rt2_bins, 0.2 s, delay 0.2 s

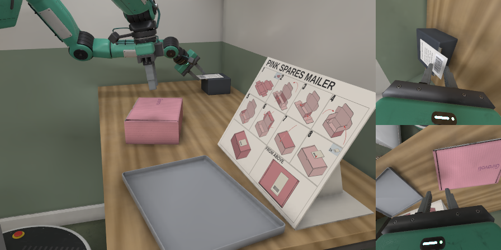R 555 12 194, 13 0 -99, -4 100 0, 35. L 686 610 86, 60 44 -67, -67 -19 -72, 29. Base. Camera 697 -945 436, -4 93 -36, 100 4 0

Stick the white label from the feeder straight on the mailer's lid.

0 128 128 128 128 128 128 173 128 128 128 128 128 128 255 128 128 128
